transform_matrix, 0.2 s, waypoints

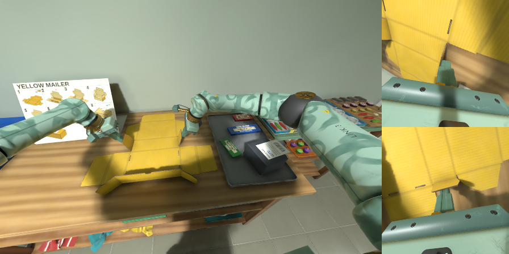R 611 -79 65, 18 35 -92, 98 -14 13, 0. L 639 215 67, 10 -39 -92, 8 92 -38, 0. Base. Head -13 42. Camera 173 -18 517, 72 -16 -68, -22 -98 0
right matrix: 0.084 0.981 0.177 0.611 0.925 -0.143 0.352 -0.079 0.371 0.134 -0.919 0.065; gripper: 0.000
left matrix: -0.992 0.076 0.100 0.639 0.031 0.921 -0.388 0.215 -0.122 -0.382 -0.916 0.067; gripper: 0.000
base: 0.000 0.000 0.000
head: -0.219 0.742

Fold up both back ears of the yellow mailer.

right matrix: 0.081 0.996 0.045 0.616 0.922 -0.092 0.375 -0.034 0.377 0.011 -0.926 0.060
left matrix: -0.996 0.080 -0.026 0.637 0.084 0.920 -0.383 0.170 -0.007 -0.384 -0.923 0.061
base: 0.000 0.000 -0.001
